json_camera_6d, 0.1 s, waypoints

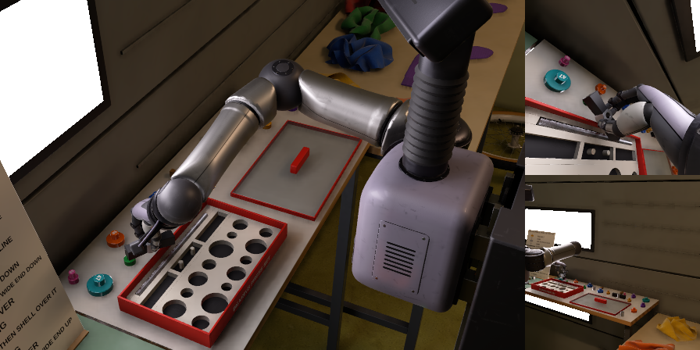R -204 118 1212, -2 72 70, -63 -55 54, 16, tips 12 24 105, 20 53 105, 6 52 105, -9 36 47. Base. Camera 914, 0 -79 -61
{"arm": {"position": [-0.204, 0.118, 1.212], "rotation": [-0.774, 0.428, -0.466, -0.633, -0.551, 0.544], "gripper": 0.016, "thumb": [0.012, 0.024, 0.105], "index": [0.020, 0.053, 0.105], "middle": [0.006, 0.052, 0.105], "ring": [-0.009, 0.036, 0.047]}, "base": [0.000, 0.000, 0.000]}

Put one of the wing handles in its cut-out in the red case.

{"arm": {"position": [-0.190, 0.144, 1.182], "rotation": [-0.586, 0.563, -0.582, -0.809, -0.446, 0.383], "gripper": 0.000, "thumb": [0.013, 0.034, 0.102], "index": [0.019, 0.048, 0.103], "middle": [0.005, 0.048, 0.103], "ring": [-0.009, 0.035, 0.047]}, "base": [0.000, 0.001, 0.000]}
